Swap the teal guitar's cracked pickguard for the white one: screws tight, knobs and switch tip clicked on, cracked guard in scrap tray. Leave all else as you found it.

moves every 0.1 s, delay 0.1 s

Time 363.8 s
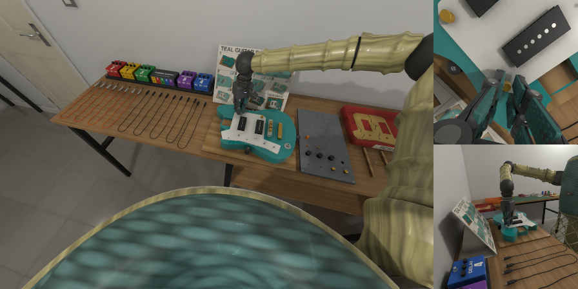C554 R531637406499600500410499456014e625541342 E507555

R500506500500473500500e501507501
hold
hold
R500500500500505500500
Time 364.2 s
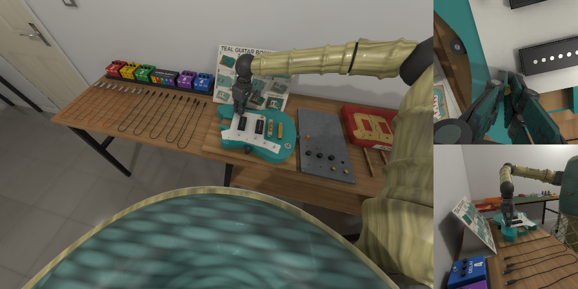C554 R531639406499600500430499429008e626544343 E507555

R500500500500523500500
R500500500500542500500e497493500
R500500500500550500500
R500500500500550500500e495492501
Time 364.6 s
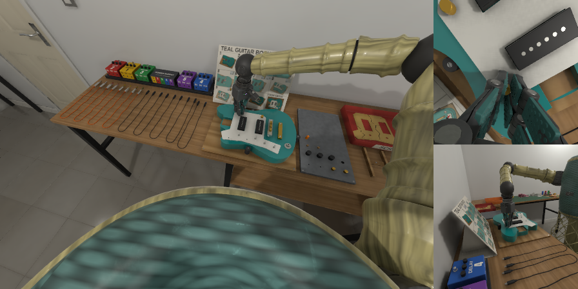C554 R531639406499600500406499465008e626543343 E507555

R500500500500550499500
R500500500500550500500e495490500
R500500500500550500500e496492500
R500500500500550500500
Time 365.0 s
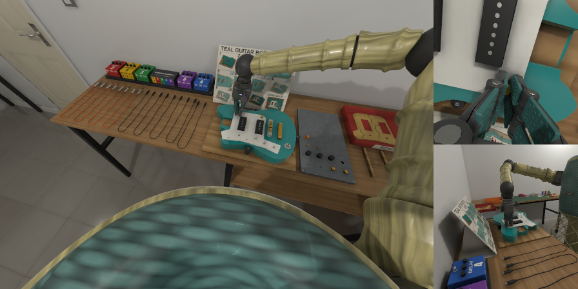C554 R531639406499600500408499540008e624538343 E507555

R500500500500550500500e494489500
R500500500500551499500
R500500500500550500500e493489500
R500500500500550500500
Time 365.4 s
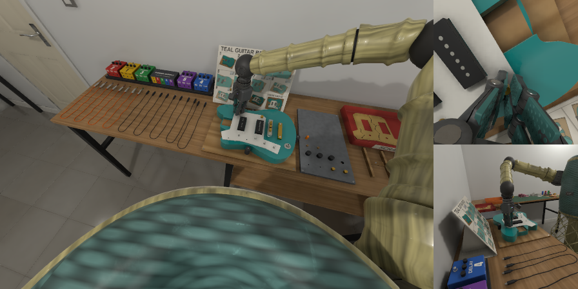C554 R530640406499600500462500593008e621533343 E507555

R500500500500552500500e492488500
R500500500500553500500
R500500500500552500500e490486499
R500500500500552500500
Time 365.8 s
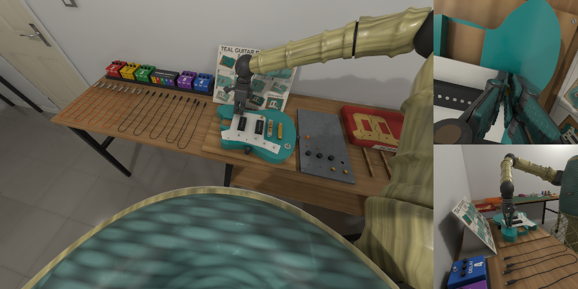C554 R530640406499600500539500592008e617528342 E507555

R500500500500553500500e488484499
R500500500500552500500
R500500500500552500500e486483499
R500500500500553500500
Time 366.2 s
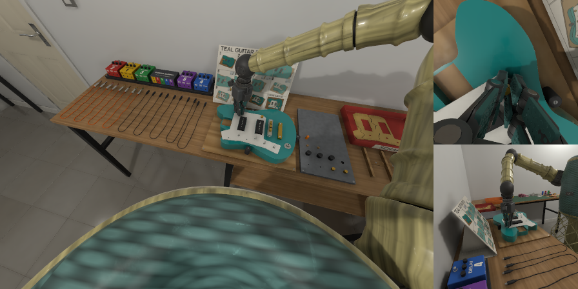C554 R530639406499600500593501536008e612520342 E507555

R501500500500554500500e483482498
R501500500500554500500
R501500500499555500500e478480498
R500500500499554499500e476480498
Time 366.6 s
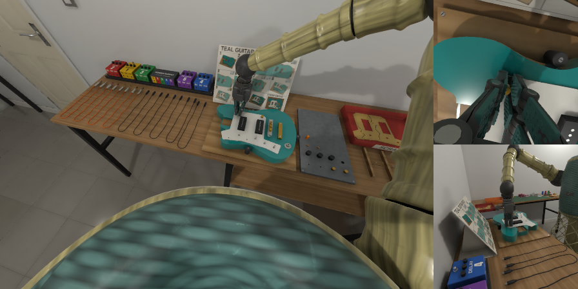C554 R531639406499600500590501456008e604512341 E507555

R500500500500555499500
R501500500500557499500e469477497
R501500500500558499500
R501500499499557499500e464479496
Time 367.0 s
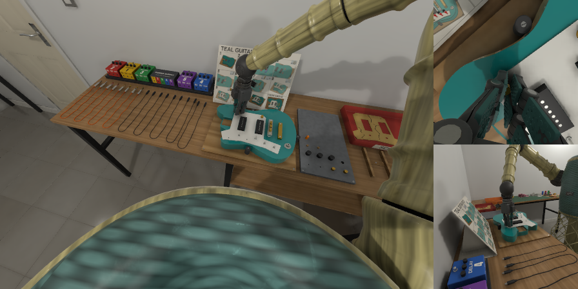C554 R531640407499600500525500403008e593503340 E507555

R501500500499542499500
R501500500500519499500
hold
hold
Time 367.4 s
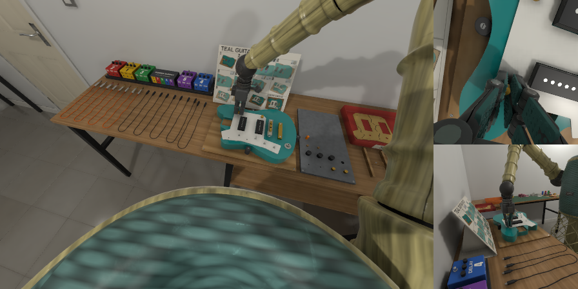C554 R531639406499600500475499403008e582496338 E507555

R501500500500499499510
R501499500500495499507
R500494499500474499500e518506500
R499490499500453500500e534513500
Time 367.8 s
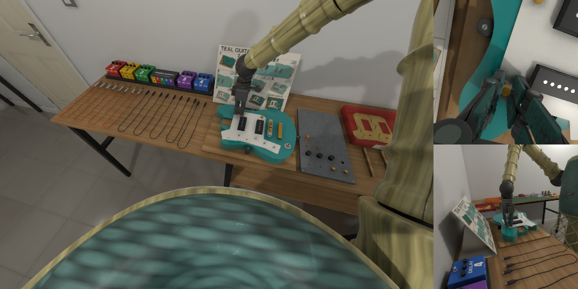C554 R531639406500600500483500401015e582496338 E507555

R500492500500444500500e536518502
R499497501500442500500e533522504
R498500500500443500500
R499500500500445500500e527523503
